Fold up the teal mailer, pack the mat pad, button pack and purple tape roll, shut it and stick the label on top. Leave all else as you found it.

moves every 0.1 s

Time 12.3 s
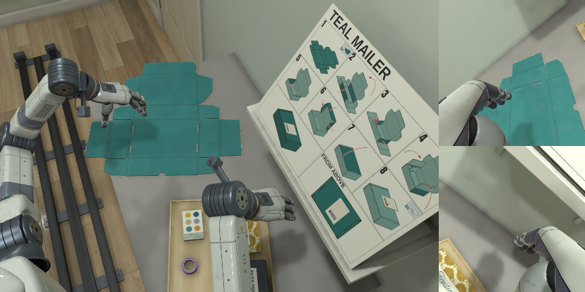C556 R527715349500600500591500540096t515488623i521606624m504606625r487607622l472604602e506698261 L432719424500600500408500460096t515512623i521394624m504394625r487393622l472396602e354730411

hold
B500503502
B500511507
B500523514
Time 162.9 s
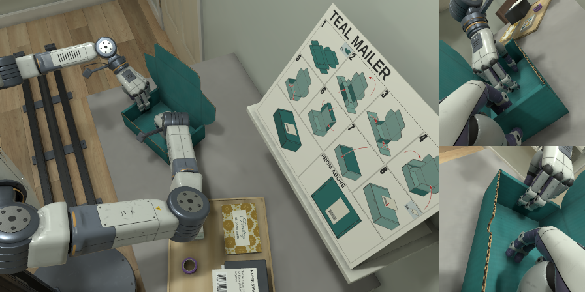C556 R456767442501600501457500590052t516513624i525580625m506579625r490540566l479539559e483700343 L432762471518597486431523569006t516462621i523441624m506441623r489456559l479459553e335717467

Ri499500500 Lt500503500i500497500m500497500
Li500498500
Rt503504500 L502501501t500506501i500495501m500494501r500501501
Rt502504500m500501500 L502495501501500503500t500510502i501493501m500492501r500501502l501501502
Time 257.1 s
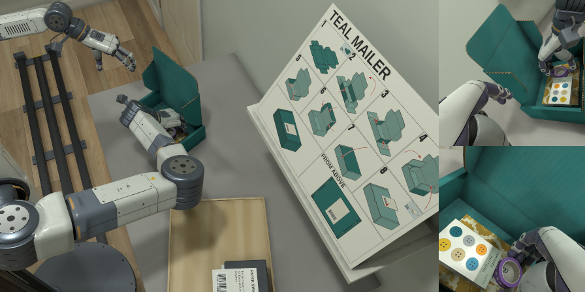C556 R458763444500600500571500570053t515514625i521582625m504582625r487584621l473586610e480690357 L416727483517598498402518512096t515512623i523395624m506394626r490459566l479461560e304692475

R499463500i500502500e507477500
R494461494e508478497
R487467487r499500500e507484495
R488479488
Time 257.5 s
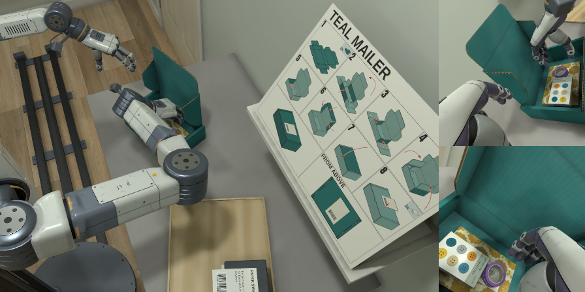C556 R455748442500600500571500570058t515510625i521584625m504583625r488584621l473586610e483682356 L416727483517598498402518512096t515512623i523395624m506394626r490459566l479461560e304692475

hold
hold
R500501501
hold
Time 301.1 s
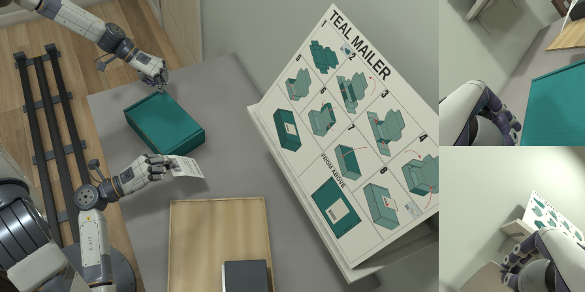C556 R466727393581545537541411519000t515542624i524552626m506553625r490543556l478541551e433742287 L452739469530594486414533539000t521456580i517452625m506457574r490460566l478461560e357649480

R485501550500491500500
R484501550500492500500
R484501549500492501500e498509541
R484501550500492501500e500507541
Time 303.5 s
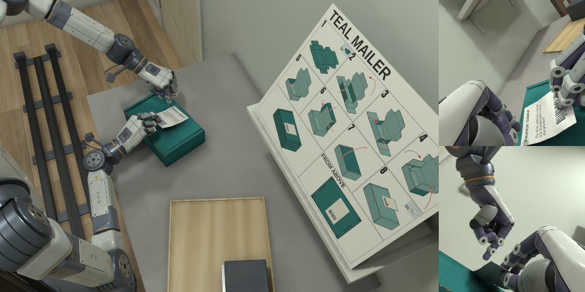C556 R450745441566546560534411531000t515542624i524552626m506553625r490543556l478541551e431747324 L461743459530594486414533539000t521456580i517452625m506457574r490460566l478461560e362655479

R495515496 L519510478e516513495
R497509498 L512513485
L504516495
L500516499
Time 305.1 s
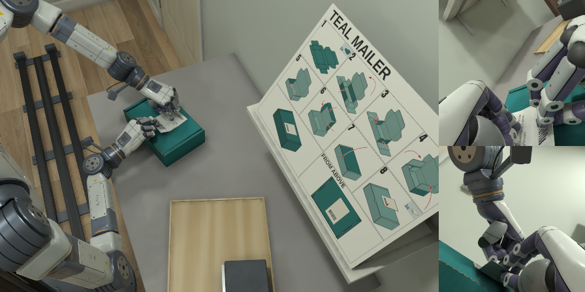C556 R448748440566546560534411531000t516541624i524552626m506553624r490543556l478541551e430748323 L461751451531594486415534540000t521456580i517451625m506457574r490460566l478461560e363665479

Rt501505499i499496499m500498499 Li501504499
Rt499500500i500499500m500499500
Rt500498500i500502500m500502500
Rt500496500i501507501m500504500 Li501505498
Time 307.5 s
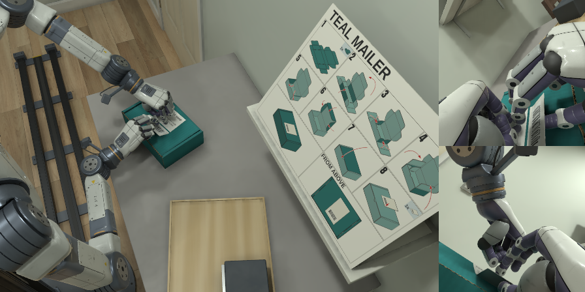C556 R447748439566546560534411531020t514529624i524564626m506564626r490541566l479539559e430748322 L457752447531594486415534540000t521456580i517454624m506457574r490460566l478461560e359666481

L499505500i500501500
Rt501502500 L499506500i500502499
Rt501501500 L499506500500499501500i500501500
Li500501500
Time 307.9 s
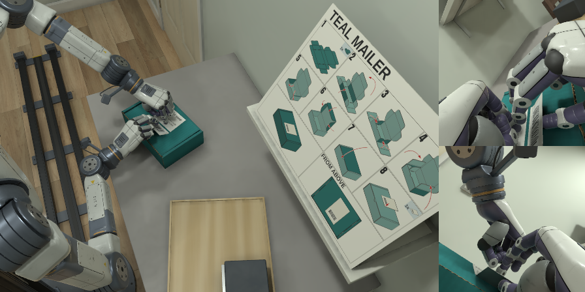C556 R447747439566546560533411531019t515531624i524564626m506564626r490541566l479539559e430748322 L457752447531594486415534539000t521456580i517454624m506457574r490460566l478461560e359666481

R498501499t500499500
R495501496 Li499500500
R493501494
R494500495 Li500499500
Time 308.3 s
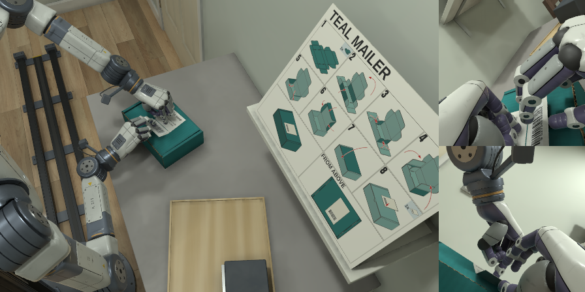C556 R445747437566546560533411531019t515530624i524564626m506564626r490541566l479539559e429748320 L457752447531594486414534539000t521456580i517454624m506457574r490460566l478461560e359666481

R494500495 L499506500
R494501495 Li500499500
R494501494 Li500499500
R494500495
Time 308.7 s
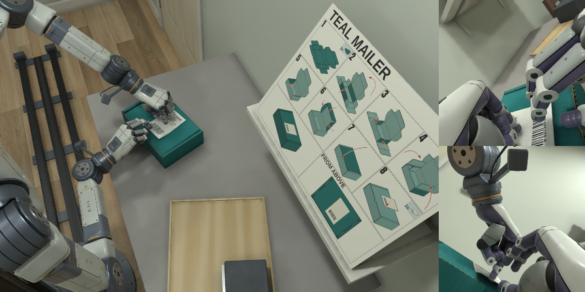C556 R442747435566546560534411531019t515530624i524564626m506564626r490541566l479539559e427748318 L457752447531594486414534539000t521456580i518454624m506457574r490460566l478461560e359666481

hold
R499500499
hold
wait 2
R496494489t500498500i500502500m500502500
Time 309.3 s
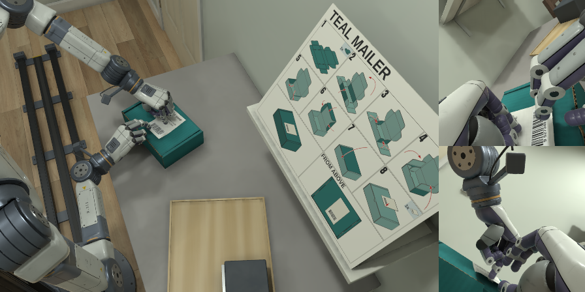C556 R441747434566546560534411531019t515530624i524564626m506564626r490541566l479539559e427748318 L457752447531594486414534539000t521456580i518454624m506457574r490460566l478461560e359666481

R492487477t500494500i500505500m500506500
R493481465t500493500i500507500m500508500 Li499498501
R501478458t500496500i500504500m500505500
R514480455t500490500i500510500m500510500e517490458 L499504500i499496501
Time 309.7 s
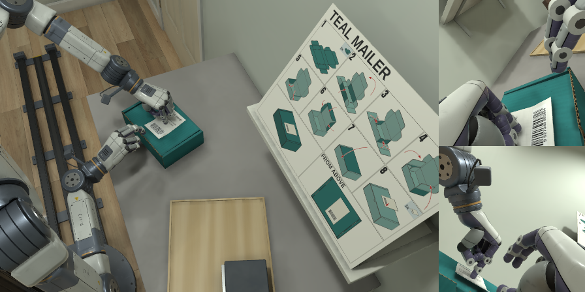C556 R439740421566546560534411531032t515523624i524570626m506571626r490541566l479539559e427748306 L456752447531594486414534539000t521456580i517453624m506457574r490460566l478461560e359666481

R525484457t500495500i500505500m500504500e525485457 L499502500
R532486457t500486500i500513500m500513500e528480456 Li499497501
R532487460t500490500e526478458 Li499496501
R520491474e517484473
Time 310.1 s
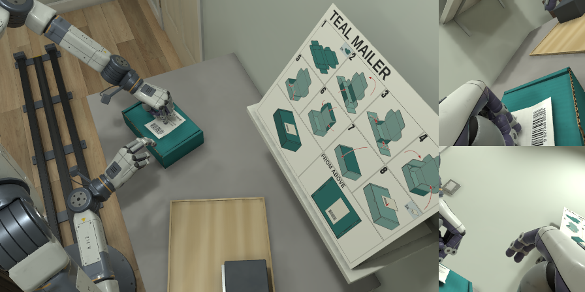C556 R450734404566546560534411531057t515511624i524583626m506583626r490541566l479539559e438740288 L456752447530594486414533539000t521456580i517453624m506457574r490460566l478461560e358666481

R508496490
L500502500i499496501
Li499495501
hold
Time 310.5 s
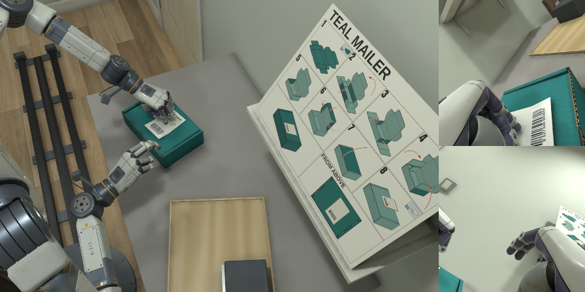C556 R452733401566546560534411531062t515508624i524585626m506586626r490541566l479539559e440738285 L456752447530594486414533539000t521456580i517452624m506457574r490460566l478461560e359666481

L496502496
L488502490i499495501
L481503484i499495501
L479503482i499497500
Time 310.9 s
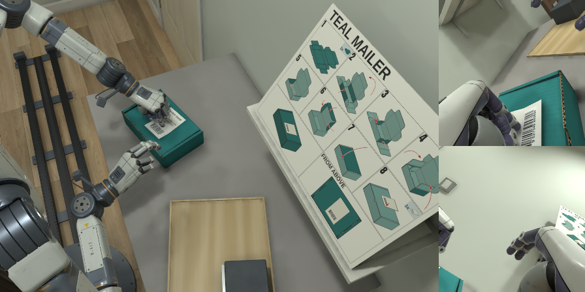C556 R452733401566546560534411531062t515508624i524585626m506586626r490541566l479539559e440739285 L452752443530594486414533539000t521456580i517451625m506457574r490460566l478461560e355667482

L486504481
L498504481
L509504487
L516504497
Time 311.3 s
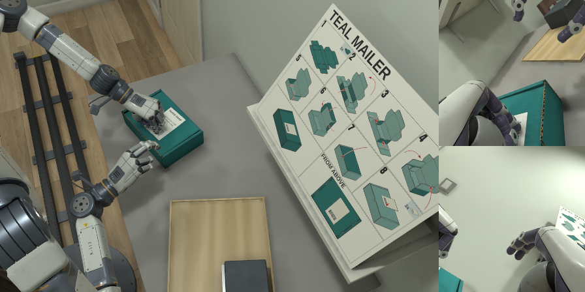C556 R452733401566546560534411531062t515508624i524585626m506586626r490541566l479539559e440739285 L450752437530594486414533539000t521456580i517454624m506457574r490460566l478461560e353671482

L520504508
L522503515
L522503519i499494501
L522502520i499493501
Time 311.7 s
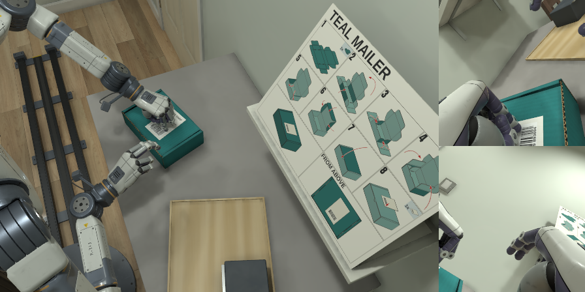C556 R452733401566546560534411531062t515508624i524585626m506586626r490541566l479539559e440739285 L458752441530594486414533540000t521456580i517453624m506457574r490460566l478461560e361668480

L522502520i498492502
L520502520i498492502
L513502520i498492502
L502501521i498492502
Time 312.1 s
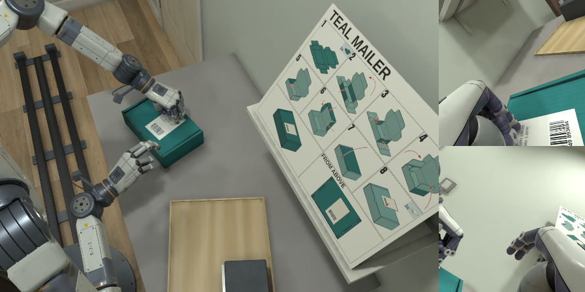C556 R452733401566546560534411531062t515508624i524585626m506586626r490541566l479539559e440739285 L466752448530594485414533540000t521456580i517450625m506457574r490460566l478461560e368665477

L491502522
L485503521i499496500
L481502514i499497500
L480502502
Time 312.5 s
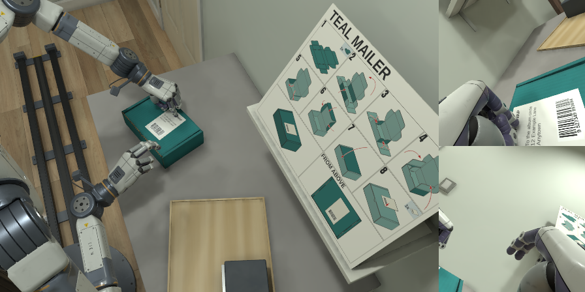C556 R452733401566546560534411531062t515508624i524585626m506586626r490541566l479539559e440739285 L461752455530594486414533539000t521456580i516443627m506457574r490460566l478461560e363664479

L479503491i499498500
L478503485i500499500
L477503483i500500499
L478504482i500501499
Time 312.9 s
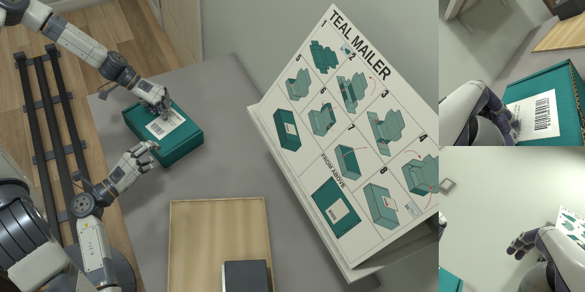C556 R452733401566546560534411531062t515508624i524585626m506586626r490541566l479539559e440739285 L453752451530594486414533539000t521456580i516445626m506457574r490460566l478461560e355665482

L478504482i500502499
L477505482i500502499
L482504485i500503499
L490504491i500503499
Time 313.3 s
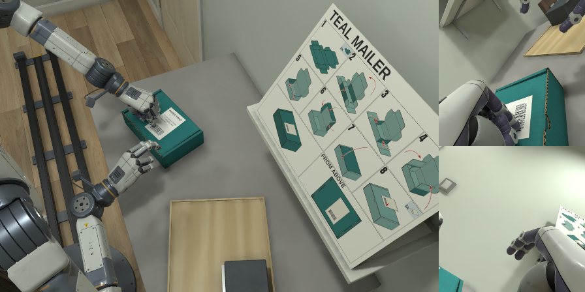C556 R452733401566546560534411531062t515508624i524585626m506586626r490541566l479539559e440738285 L445752444531594486414534539000t521456580i517448626m506457574r490460566l478461560e347668483

L496504497500501501500
hold
hold
L499489500
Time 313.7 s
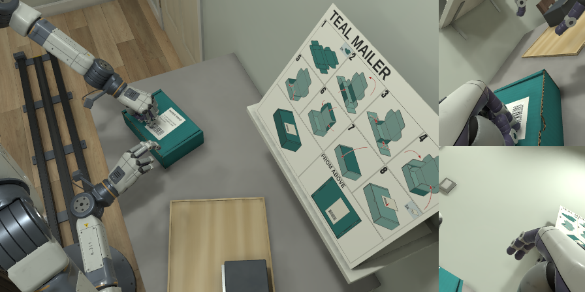C556 R452733401566546560534411531062t515508624i524585626m506586626r490541566l479539559e440739285 L444752443530594486415533540000t521456580i517449625m506457574r490460566l478461560e347668483

L497479500
L493472504i500499500
L484473510
L473474518
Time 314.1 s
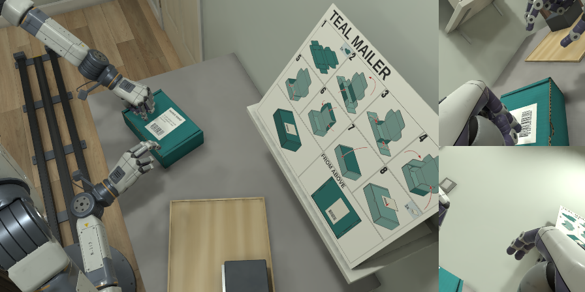C556 R453733401566546560534411531062t515508624i524585626m506586626r490541566l479539559e440739285 L441743445530594486414533540000t521456580i518454624m506457574r490460566l478461560e343658484

L465478523i500498501
L464481524i500498501
L466482522e466478495
L468482521e458490495
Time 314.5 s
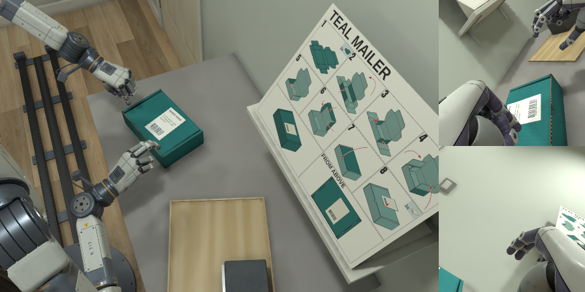C556 R452733401566546560534411531062t515508624i524585626m506586626r490541566l479539559e440738285 L427734455530594486414533540000t521456580i518452625m506457574r490460566l478461560e329647482

L466482522e450502494
L469485521e454506493
L481492513
hold
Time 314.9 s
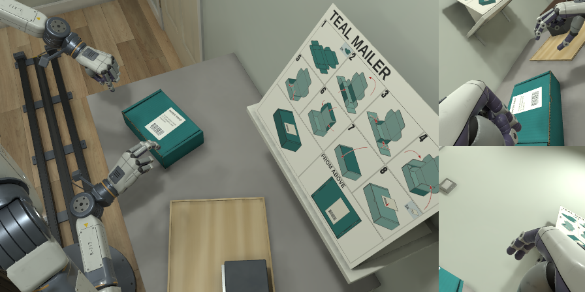C556 R452733401566546560533411531062t515508624i524585626m506586626r490541566l479539559e440738285 L415728462530594486415533540000t521456580i518452625m506457574r490460566l478461560e312648480

hold
L502500499
hold
hold
